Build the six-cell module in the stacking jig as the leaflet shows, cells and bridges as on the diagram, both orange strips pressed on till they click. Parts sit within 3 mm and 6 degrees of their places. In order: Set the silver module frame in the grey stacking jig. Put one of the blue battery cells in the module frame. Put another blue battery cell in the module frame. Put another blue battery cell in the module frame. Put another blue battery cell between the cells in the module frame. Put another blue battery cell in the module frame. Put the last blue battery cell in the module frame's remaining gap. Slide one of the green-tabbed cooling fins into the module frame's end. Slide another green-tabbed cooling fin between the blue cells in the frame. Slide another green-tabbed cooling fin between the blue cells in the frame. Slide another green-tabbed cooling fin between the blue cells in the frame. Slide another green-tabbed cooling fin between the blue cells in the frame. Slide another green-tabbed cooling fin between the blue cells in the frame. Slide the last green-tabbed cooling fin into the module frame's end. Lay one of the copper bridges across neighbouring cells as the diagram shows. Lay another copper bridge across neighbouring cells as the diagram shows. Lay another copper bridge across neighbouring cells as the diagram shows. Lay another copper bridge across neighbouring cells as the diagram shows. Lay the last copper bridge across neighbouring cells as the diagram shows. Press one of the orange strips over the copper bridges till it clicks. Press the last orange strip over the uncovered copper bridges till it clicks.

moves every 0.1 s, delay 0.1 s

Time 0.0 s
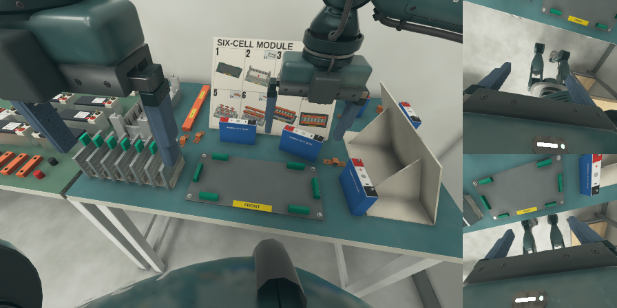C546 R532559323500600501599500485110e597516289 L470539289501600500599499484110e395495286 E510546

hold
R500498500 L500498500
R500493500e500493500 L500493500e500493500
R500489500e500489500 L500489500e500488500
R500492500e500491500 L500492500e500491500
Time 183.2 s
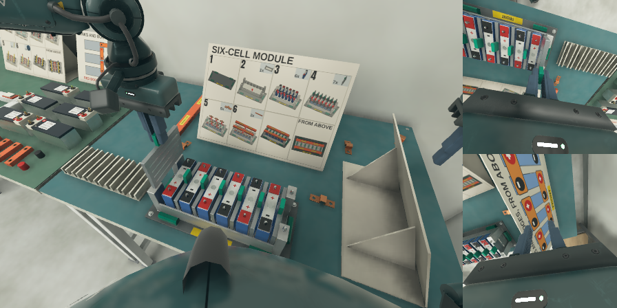C547 R594567308501600501591499459033e634536249 L464570326501600502406501534009e401502286 E495547

L501515500
L501514500
L500515500
L500517500
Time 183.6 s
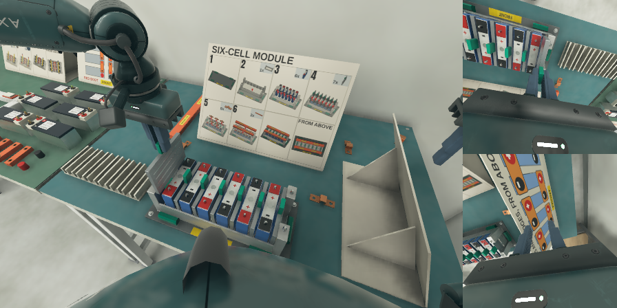C547 R594567308501600501591499459033e634537249 L465577326502600502406501534009e401504287 E495547

L500517500
L500518500
L499518500
L499518500
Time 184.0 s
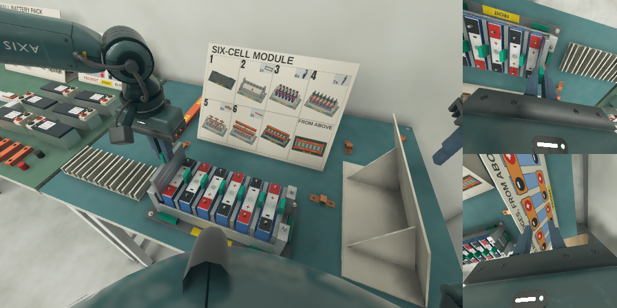C547 R594567308501600501591499459033e634537249 L464586326502600502406501534009e401508289 E495547

L500518500
L500518500
L500515500
L500512500
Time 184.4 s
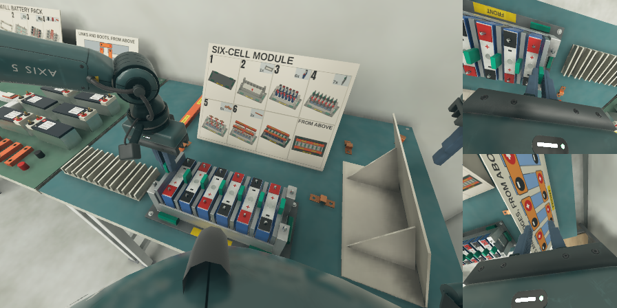C547 R594567308501600501591499459033e634537249 L464594326502600502406501534009e402511292 E495547

L500509500
L499506500e502500501
hold
L500501500
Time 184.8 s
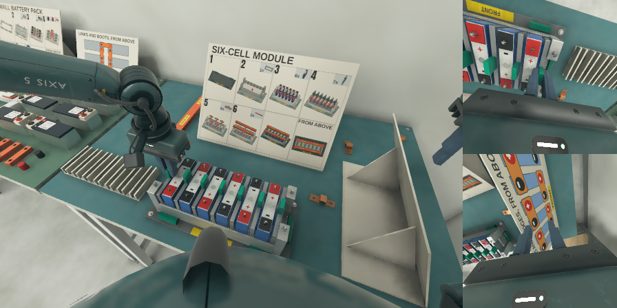C547 R594567308501600501591499459033e634536249 L464597326502600502406501534009e402512292 E495547

hold
hold
L500502500500500500510
hold
hold
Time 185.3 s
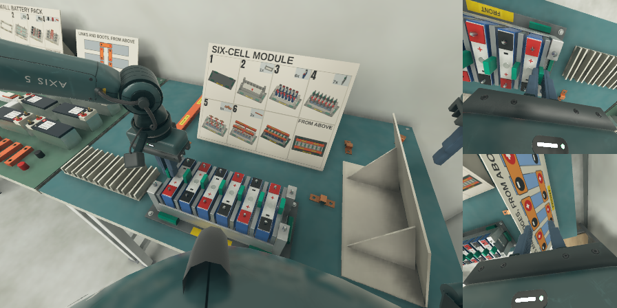C547 R594567308501600501591500459033e634537249 L464597326502600502406501534010e403512292 E495547

L500500500
hold
hold
L500497500
L500493501
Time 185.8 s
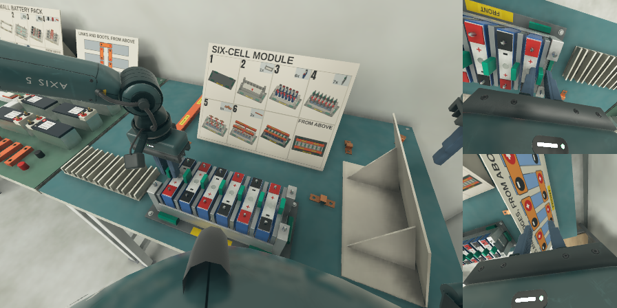C547 R594567308501600501591499459033e634536249 L464597326502600502406501534019e402512292 E495547

L499488503
L497485506500501500500
L493486516
L490490527500501500514
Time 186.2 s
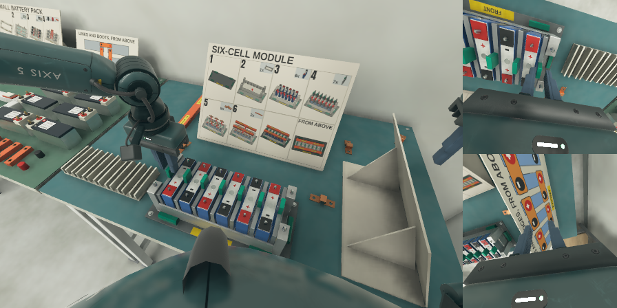C547 R594567308501600501591500459033e634537249 L464592328502600502406501535020e402510291 E495547

L482494540501502501500
L481499545500503500500
L483501546500503501500
L484504545500502501500
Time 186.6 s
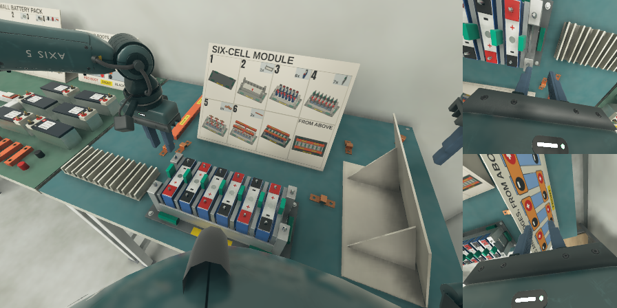C547 R594567308501600501591499459033e634536249 L457590346502600502407501538033e404515295 E495547

L485514541500502500500
L487524535
L489533529501502501500
L491538524e518525513
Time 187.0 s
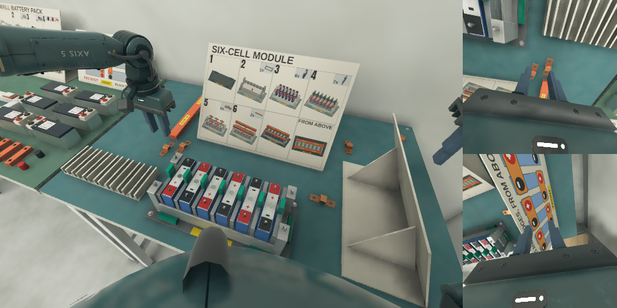C547 R594567308501600501591499459033e634536249 L450597363502600501409502540033e411525301 E495547

L494535518
L496525513501501500500
L498514507
L499506503
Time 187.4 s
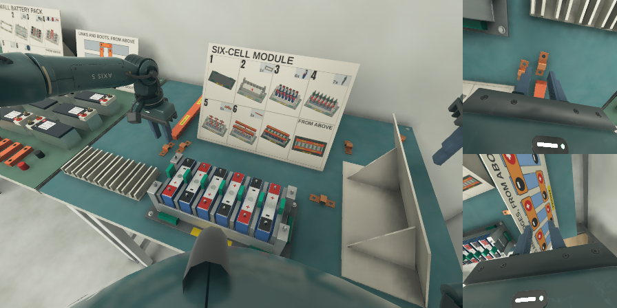C547 R594567308501600501591499459033e634536249 L448609370502600502409501542033e416532304 E495547

hold
hold
hold
L500502500
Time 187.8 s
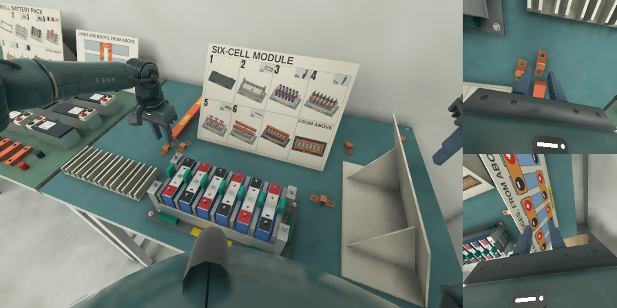C547 R594567308501600501591499459033e634536249 L448611370502600502409501542033e416533304 E495547

L500505500499499500500
L499510499
L499514499500499500500
L499517499500499501500
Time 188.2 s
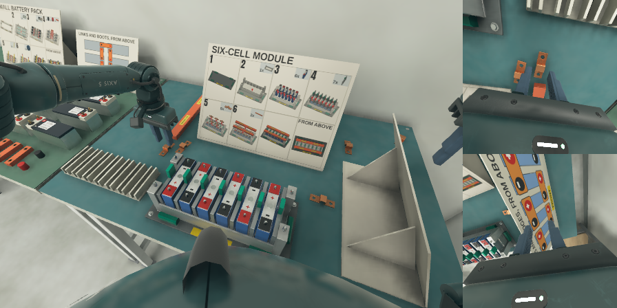C547 R594567308501600501591499459033e634536249 L447615370502600502409501541033e417536304 E495547

L499517499
L500513500500499500500
L500508500
L500503500
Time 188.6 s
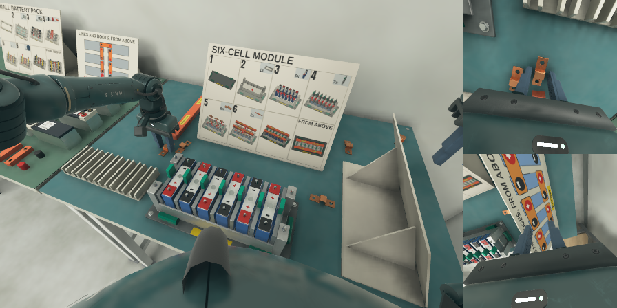C547 R594567308501600501591499459033e634536249 L447621370501600501408501540033e418539305 E495547

L500501500
L500501500500500500468
hold
hold
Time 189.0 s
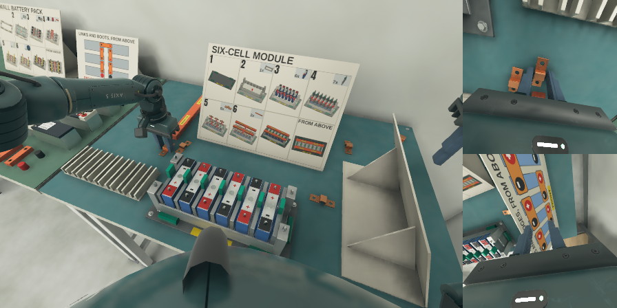C547 R594567308501600501591499459033e634536249 L447621370501600502408501540023e418540305 E495547

hold
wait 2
L500497500
L500493500
L501486499500501500500
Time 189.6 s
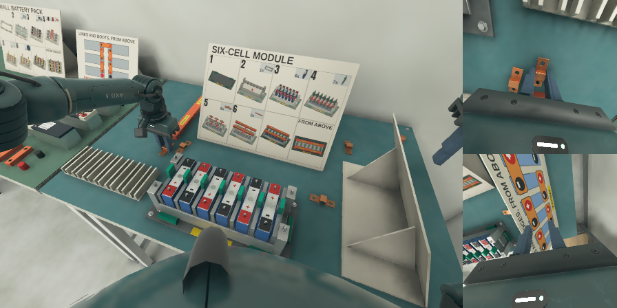C547 R594567308501600501591499459033e634537249 L447621370501600502408501540020e418539305 E495547

L504480497500502500500
L509472494500505500500
L514467490500509500500
L519463486500512500500
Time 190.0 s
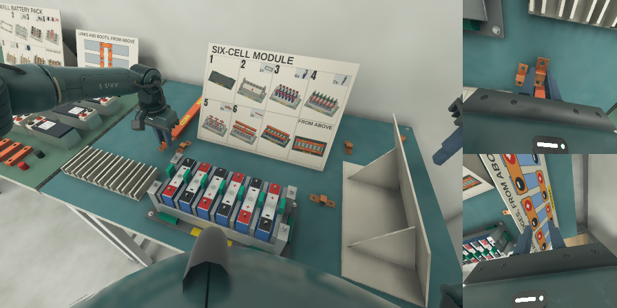C547 R594567308501600500591499459033e634536249 L450610368501600502411500545020e415531303 E495547

L523462482499514500500
L525461481499515500500
L527463481499516500500e503475495
L530470479500517500500
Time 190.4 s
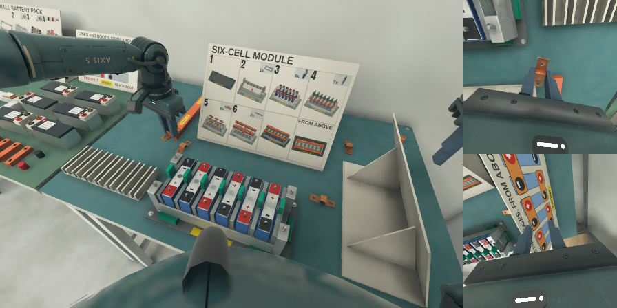C547 R594567308501600500591499459033e634536249 L459595361501600502421500561020e414523302 E495547

L533478476500519500500
L536488474499522500500
L539496472499523500500
L541499471500524499500
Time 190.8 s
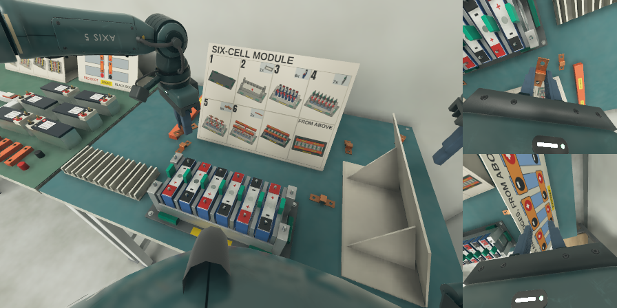C547 R594567308501600501591499459033e634536249 L475585349501600501446500584020e419515301 E495547

L541499470500525499500
L541500470500524500500
L541501471500524500500
L541503471499524500500e527499505
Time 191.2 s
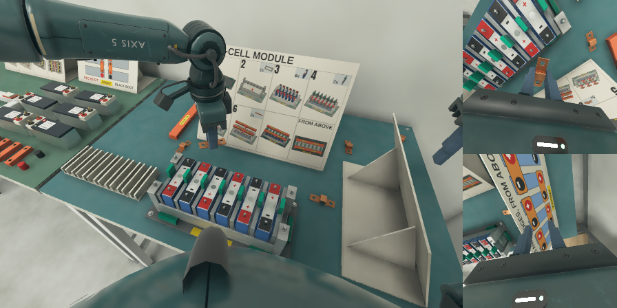C547 R594567308501600501591499459033e634536249 L494585335501600501481499598020e428514303 E495547

L540505471499524500500e529500504
L539508471500524500500
L537509473500522499500
L530507478500517499500
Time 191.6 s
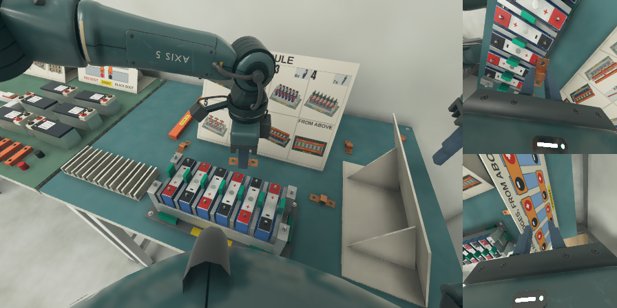C547 R594567308501600500591499459033e634536249 L511588322501600500518500598020e441515305 E495547

L522506484500513500500
L512503492500507500500
L505501497500503500500
hold
